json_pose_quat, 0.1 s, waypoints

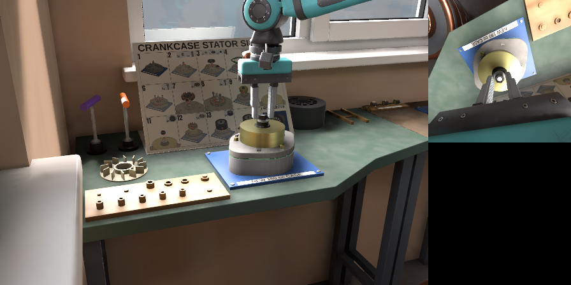R 627 -180 132, 0 0 -100, 96 27 0, 26. Base. Camera 611 691 396, 14 -92 -36, -99 -14 -1
{"arm": {"position": [0.627, -0.180, 0.132], "rotation": [0.002, -0.603, -0.798, 0.000], "gripper": 0.026}, "base": [0.000, 0.000, 0.000]}

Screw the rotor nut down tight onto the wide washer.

{"arm": {"position": [0.627, -0.180, 0.133], "rotation": [0.002, -0.248, -0.969, 0.000]}}
